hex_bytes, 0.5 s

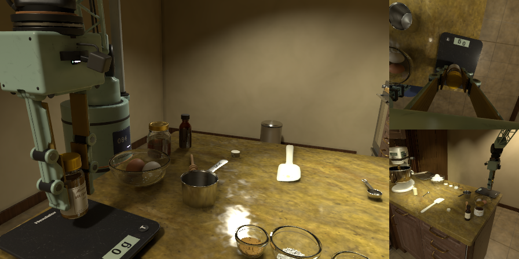R -199 225 425, 1 100 1, -38 1 -93, 41. Camera 321, 0 28 96, 100 -1 0

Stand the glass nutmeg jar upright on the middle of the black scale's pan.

7EF818935800800800D76
